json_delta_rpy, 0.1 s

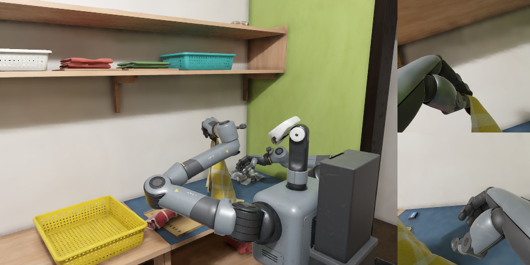R 536 -291 161, 29 73 -62, 96 -24 17, 34, tips 17 21 123, 26 72 124, 6 72 124, -15 72 121. L 524 -66 393, 60 -44 -66, -75 -1 -67, 0, tips 16 -38 124, 24 -51 125, 6 -50 125, -13 -47 121. Base. Camera -412 817 663, 74 -64 -20, -65 -76 -2

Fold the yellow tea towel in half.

{"right": {"position": {"x": -0.3, "y": 0.0, "z": 0.3}}}
